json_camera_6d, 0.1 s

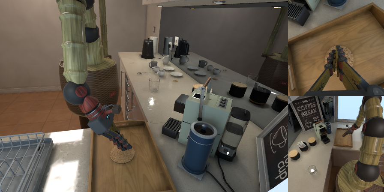R -73 196 626, 52 75 41, -11 54 -84, 0. Camera 520, 5 -88 -47
{"arm": {"position": [-0.073, 0.196, 0.626], "rotation": [0.849, -0.384, -0.362, -0.114, 0.537, -0.836], "gripper": 0.000}}

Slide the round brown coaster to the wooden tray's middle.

{"arm": {"position": [-0.097, 0.180, 0.639], "rotation": [0.849, -0.385, -0.363, -0.113, 0.537, -0.836], "gripper": 0.000}}
